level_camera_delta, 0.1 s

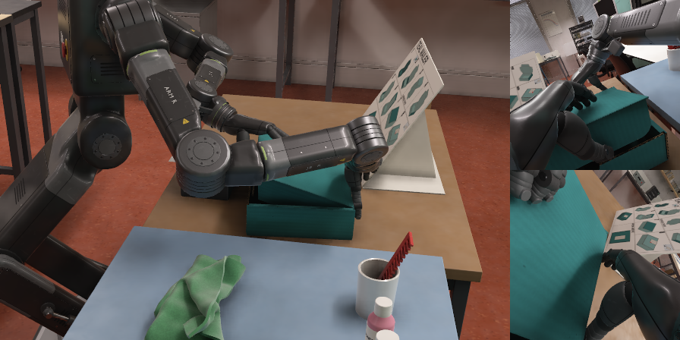R 230 648 1246, 11 99 10, 8 -11 99, 96, tips 13 -20 118, 20 116 118, 4 116 119, -13 118 115, -28 114 95. L 47 588 1252, 37 82 -43, -89 44 9, 79, tips 14 0 124, 21 -94 126, 4 -94 125, -13 -95 122, -27 -94 107. Base. Camera 1468, 1 43 90, 100 -3 0

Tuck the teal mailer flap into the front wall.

R499500500500500500500t502499500i501500500m500500500r500500500l501499500 L502501501501500500496t499496500i500499500m500501500r500500500l500499500 B500500500
